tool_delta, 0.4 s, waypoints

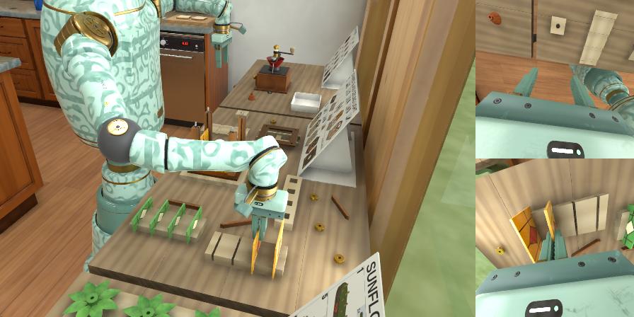R 65 581 635, 0 100 1, -96 0 26, 3. L -53 427 1501, 2 100 1, -34 1 -94, 64. Base. Camera 1468, 1 51 86, 100 -3 0

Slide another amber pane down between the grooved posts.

R477511398500499483497 L500500500 B500500500
